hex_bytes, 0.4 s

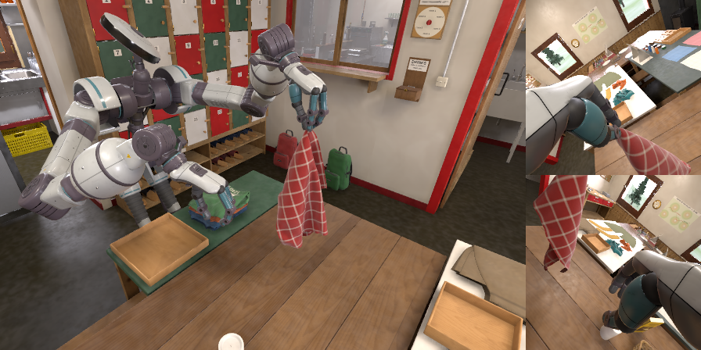R -121 508 644, 13 99 -5, 93 -14 -34, 38, tips 22 29 153, 30 87 155, 5 87 154. L 136 296 797, 13 98 -12, -72 18 68, 0, tips 21 -48 153, 29 -65 155, 6 -60 154. Base. Camera 902, 1 51 86, 100 -2 0

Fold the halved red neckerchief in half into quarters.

800800800800800800AEE800800800800800800800800800800800800800800800FFF800800800800800800800800800800800800
